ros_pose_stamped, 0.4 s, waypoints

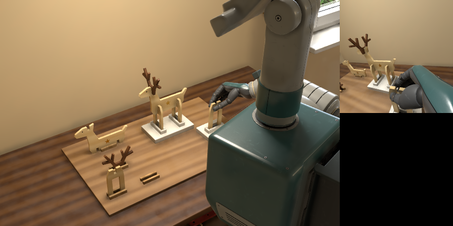R 517 -478 134, 26 72 -64, 96 -22 15, 2, tips 16 42 124, 21 60 127, 3 59 126, -12 70 122, -28 72 109. Base. Camera -248 600 1035, 55 -60 -58, -74 -67 -1
pose: {position: {x: 0.5171, y: -0.4776, z: 0.1335}, orientation: {x: -0.689, y: -0.589, z: -0.368, w: 0.208}}
gripper: {position: 0.0022}
thumb: {thumb_x: 0.0164, thumb_y: 0.0421, thumb_z: 0.1243}
index: {index_x: 0.0211, index_y: 0.0602, index_z: 0.1266}
middle: {middle_x: 0.0030, middle_y: 0.0585, middle_z: 0.1256}
ring: {ring_x: -0.0124, ring_y: 0.0697, ring_z: 0.1217}
little: {little_x: -0.0275, little_y: 0.0720, little_z: 0.1092}
base: {forward: 0.0000, left: 0.0000, turn_left: 0.000}

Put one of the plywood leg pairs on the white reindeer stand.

pose: {position: {x: 0.5179, y: -0.4774, z: 0.1219}, orientation: {x: -0.689, y: -0.589, z: -0.368, w: 0.208}}
gripper: {position: 0.0000}
thumb: {thumb_x: 0.0164, thumb_y: 0.0612, thumb_z: 0.1163}
index: {index_x: 0.0206, index_y: 0.0514, index_z: 0.1236}
middle: {middle_x: 0.0040, middle_y: 0.0490, middle_z: 0.1213}
ring: {ring_x: -0.0124, ring_y: 0.0700, ring_z: 0.1218}
little: {little_x: -0.0275, little_y: 0.0719, little_z: 0.1092}
base: {forward: 0.0001, left: 0.0000, turn_left: 0.000}
